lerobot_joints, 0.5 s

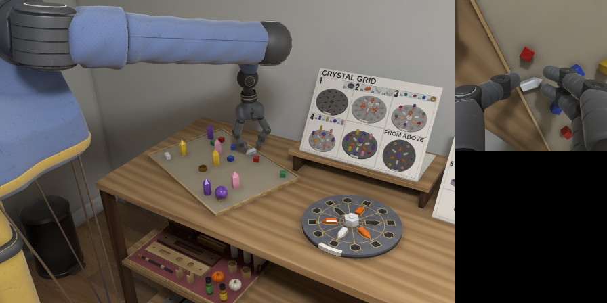R joints 78 22 -103 74 -70 -7 2, 848 -111 74, 0 -1 -100, -77 63 -1, 31, tips 0 -27 176, 15 26 178, -15 26 178. Torso joints 903. Base. Camera -411 -1238 981, 62 62 -48, 68 -73 -7
{"j1.pos": 77.5, "j2.pos": 22.4, "j3.pos": -102.8, "j4.pos": 74.5, "j5.pos": -70.2, "j6.pos": -7.3, "j7.pos": 1.6, "grip.pos": 20, "thumb_x.pos": 0.0, "thumb_y.pos": -27.3, "thumb_z.pos": 176.3, "index_x.pos": 15.2, "index_y.pos": 26.2, "index_z.pos": 178.1, "middle_x.pos": -15.2, "middle_y.pos": 25.8, "middle_z.pos": 177.9, "t1.pos": 903.2, "forward.pos": 0.0, "left.pos": 0.0, "turn_left.pos": 0.0}

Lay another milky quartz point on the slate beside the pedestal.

{"j1.pos": 74.4, "j2.pos": 20.4, "j3.pos": -97.4, "j4.pos": 70.9, "j5.pos": -73.5, "j6.pos": -10.5, "j7.pos": 36.1, "grip.pos": 20, "thumb_x.pos": 0.0, "thumb_y.pos": -27.0, "thumb_z.pos": 176.3, "index_x.pos": 15.2, "index_y.pos": 26.3, "index_z.pos": 178.1, "middle_x.pos": -15.2, "middle_y.pos": 25.9, "middle_z.pos": 177.8, "t1.pos": 903.1, "forward.pos": 0.0, "left.pos": 0.0, "turn_left.pos": 0.0}
